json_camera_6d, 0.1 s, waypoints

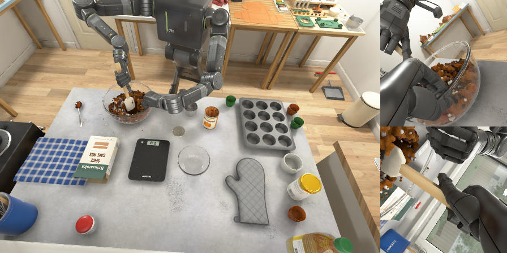R -359 -180 888, -54 81 -24, 84 53 -8, 0, tips 63 98 76, 23 45 60, 6 45 54, -12 42 47, -28 38 44. L -210 -119 1004, -38 31 87, 72 69 7, 0, tips 16 -40 123, 20 -54 125, 5 -50 125, -13 -47 122, -25 -52 109. Base. Camera 865, 4 -57 -82
{"right": {"position": [-0.359, -0.180, 0.888], "rotation": [-0.060, 0.241, 0.969, 0.842, 0.533, -0.080], "gripper": 0.000, "thumb": [0.063, 0.098, 0.076], "index": [0.023, 0.045, 0.060], "middle": [0.006, 0.045, 0.054], "ring": [-0.012, 0.042, 0.047], "little": [-0.028, 0.038, 0.044]}, "left": {"position": [-0.210, -0.119, 1.004], "rotation": [0.579, -0.654, 0.486, 0.722, 0.689, 0.067], "gripper": 0.000, "thumb": [0.016, -0.040, 0.123], "index": [0.020, -0.054, 0.125], "middle": [0.005, -0.050, 0.125], "ring": [-0.013, -0.047, 0.122], "little": [-0.025, -0.052, 0.109]}, "base": [0.000, 0.000, 0.000]}

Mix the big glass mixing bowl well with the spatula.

{"right": {"position": [-0.384, -0.249, 0.853], "rotation": [-0.072, 0.230, 0.970, 0.841, 0.538, -0.065], "gripper": 0.000, "thumb": [0.064, 0.095, 0.079], "index": [0.023, 0.045, 0.056], "middle": [0.006, 0.047, 0.053], "ring": [-0.012, 0.043, 0.047], "little": [-0.028, 0.040, 0.043]}, "left": {"position": [-0.209, -0.119, 1.003], "rotation": [0.578, -0.655, 0.487, 0.723, 0.688, 0.066], "gripper": 0.001, "thumb": [0.012, -0.074, 0.105], "index": [0.020, -0.031, 0.113], "middle": [0.005, -0.037, 0.117], "ring": [-0.012, -0.044, 0.121], "little": [-0.027, -0.052, 0.109]}, "base": [0.000, 0.000, 0.000]}
